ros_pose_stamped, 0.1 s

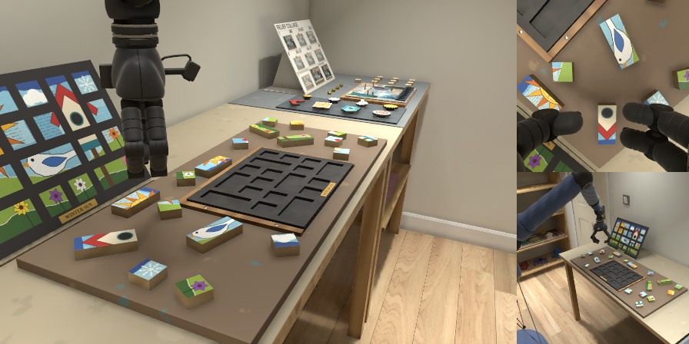R 705 -529 939, 0 1 -100, -22 98 1, 40, tips 0 -33 159, 15 30 160, -15 30 160. Base. Camera 594 104 1190, -8 -92 -38, -100 8 3
pose: {position: {x: 0.7050, y: -0.5293, z: 0.9389}, orientation: {x: 0.111, y: -0.994, z: -0.004, w: 0.001}}
gripper: {position: 0.0401}
thumb: {thumb_x: 0.0000, thumb_y: -0.0328, thumb_z: 0.1588}
index: {index_x: 0.0152, index_y: 0.0298, index_z: 0.1599}
middle: {middle_x: -0.0152, middle_y: 0.0298, middle_z: 0.1599}
base: {forward: 0.0000, left: 0.0000, turn_left: 0.000}

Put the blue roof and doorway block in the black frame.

pose: {position: {x: 0.7267, y: -0.5185, z: 0.9158}, orientation: {x: 0.121, y: -0.993, z: -0.004, w: -0.003}}
gripper: {position: 0.0386}
thumb: {thumb_x: 0.0000, thumb_y: -0.0318, thumb_z: 0.1587}
index: {index_x: 0.0152, index_y: 0.0293, index_z: 0.1595}
middle: {middle_x: -0.0152, middle_y: 0.0293, middle_z: 0.1595}
base: {forward: 0.0000, left: 0.0002, turn_left: 0.000}
